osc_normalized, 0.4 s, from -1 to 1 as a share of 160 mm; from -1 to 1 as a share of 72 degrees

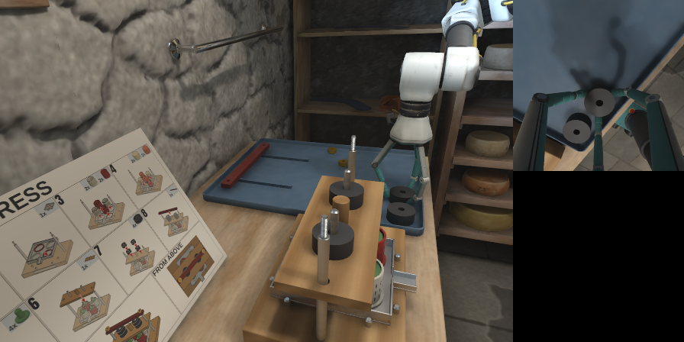R 446 -158 21, 1 0 -100, -100 -2 -1, 48, tips 0 -30 199, 27 17 199, -26 15 199. Base. Camera 531 621 453, 31 -85 -43, -95 -31 -6

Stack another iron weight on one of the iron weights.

[0.025, 0.168, 0.355, 0.000, 0.000, 0.000, 0.63, 0.000, 0.017, -0.004, -0.037, -0.026, -0.023, 0.036, -0.024, -0.021, 0.000, 0.000, 0.000]
